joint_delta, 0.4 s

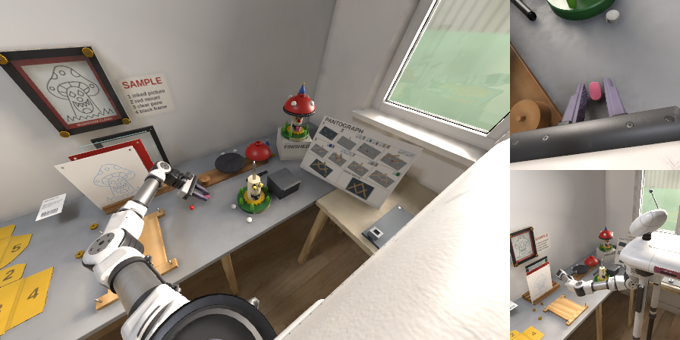R joints -32 74 90 58 59 88 100, 800 -110 778, -37 -60 -71, -85 53 0, 27. Torso joints 618. Base. Head -31 43. Camera 241 -43 1415, 63 -38 -68, -52 -85 0

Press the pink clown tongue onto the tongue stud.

R496507497510496503484473 B500500500 E500500
